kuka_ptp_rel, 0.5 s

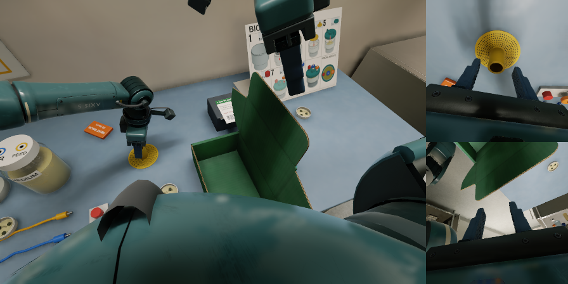R joints 142 37 -115 119 -48 106 3, 297 -207 1246, -17 -40 -90, 92 -39 0, 44. L joints 86 10 -116 73 -94 76 -36, 509 86 911, 4 24 -97, -98 20 1, 59. Torso joints 495. Base. Head -18 54. Camera 99 -23 1414, 56 -18 -80, -31 -95 0

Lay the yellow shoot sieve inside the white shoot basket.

L: PTP_REL {A1 -2.35, A2 -0.67, A3 -0.62, A4 -2.73, A5 -0.80, A6 -1.70, A7 -1.13}
L: GRIP(19.5)
